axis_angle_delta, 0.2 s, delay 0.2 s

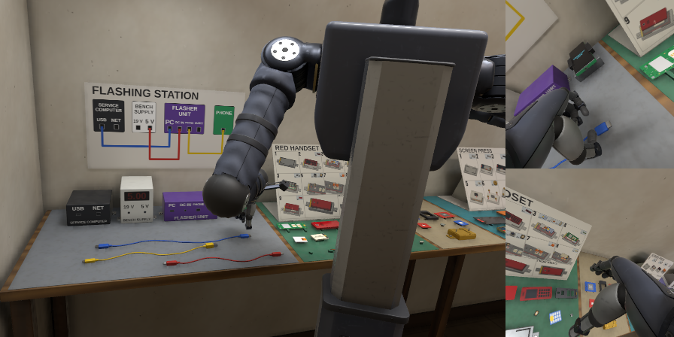R 492 -130 1116, 0 0 -100, 100 0 0, 96, tips 15 -12 123, 21 106 124, 4 106 125, -13 107 122, -28 104 102. L 282 325 840, 0 0 -100, -87 -48 0, 15, tips 17 -26 106, 17 -69 108, 6 -43 74, -10 -40 66, -21 -39 60. Base. Camera -783 142 1341, 95 15 -27, 18 -98 8

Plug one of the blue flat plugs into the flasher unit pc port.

right position: 0.0 0.0 0.0
left position: 0.0 -0.1 -0.3; rotation: -0.63 -0.72 0.28 0.1; gripper: 1.5; thumb: 0.0 0.0 0.0; index: 0.0 0.0 0.0; middle: 0.0 0.0 0.0; ring: 0.0 0.0 0.0; little: 0.0 0.0 0.0
base: 0.0 0.0 0.0
